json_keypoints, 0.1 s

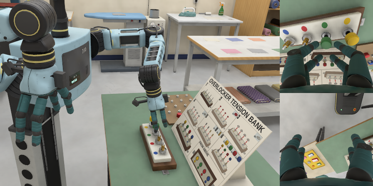R 260 -398 348, 0 0 -100, 0 100 0, 112, tips 19 -66 131, 19 66 131, -19 66 131, -19 -66 131. L 437 67 102, 25 7 -97, -28 96 0, 33, tips 19 25 131, 19 -24 131, -19 -17 130, -19 16 130. Base. Camera 578 -807 660, -23 87 -44, 96 28 5
{"right": {"points": [260.3, -398.4, 467.9, 260.1, -464.0, 347.7, 260.0, -332.3, 348.0], "thumb": [18.6, -65.8, 131.2], "index": [18.6, 65.7, 131.2], "middle": [-18.6, 65.7, 131.2], "ring": [-18.6, -65.7, 131.2]}, "left": {"points": [407.9, 58.8, 218.3, 429.9, 93.0, 102.3, 444.9, 42.0, 102.2], "thumb": [18.5, 24.9, 131.0], "index": [18.6, -24.5, 131.0], "middle": [-18.6, -16.7, 129.7], "ring": [-18.6, 16.4, 129.7]}, "base": [0.0, 0.0, 0.000]}

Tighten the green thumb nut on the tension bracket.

{"right": {"points": [259.9, -398.3, 468.0, 259.9, -463.8, 347.8, 259.7, -332.1, 348.2]}, "left": {"points": [407.4, 59.1, 218.4, 429.5, 92.9, 102.4, 444.3, 42.6, 102.4], "thumb": [18.5, 24.4, 131.2], "index": [18.6, -24.5, 130.9], "middle": [-18.6, -23.7, 130.7], "ring": [-18.6, 23.3, 130.7]}, "base": [-0.1, 0.0, 0.000]}
